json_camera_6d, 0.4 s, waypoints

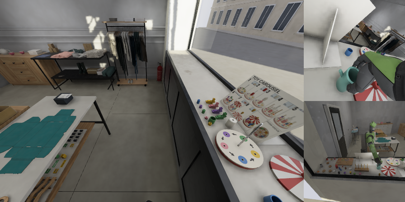R 655 399 319, -4 75 66, -78 -43 45, 53, tips 15 13 125, 24 80 126, 6 80 126, -10 40 64. Base. Camera 599, 0 -77 -63
{"arm": {"position": [0.655, 0.399, 0.319], "rotation": [-0.623, 0.495, -0.605, -0.781, -0.432, 0.451], "gripper": 0.053, "thumb": [0.015, 0.013, 0.125], "index": [0.024, 0.080, 0.126], "middle": [0.006, 0.080, 0.126], "ring": [-0.010, 0.040, 0.064]}, "base": [0.000, 0.000, 0.000]}

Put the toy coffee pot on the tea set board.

{"arm": {"position": [0.656, 0.376, 0.305], "rotation": [-0.629, 0.476, -0.614, -0.774, -0.455, 0.440], "gripper": 0.037, "thumb": [0.016, 0.030, 0.122], "index": [0.023, 0.070, 0.125], "middle": [0.006, 0.070, 0.124], "ring": [-0.010, 0.040, 0.060]}, "base": [0.000, 0.000, 0.000]}
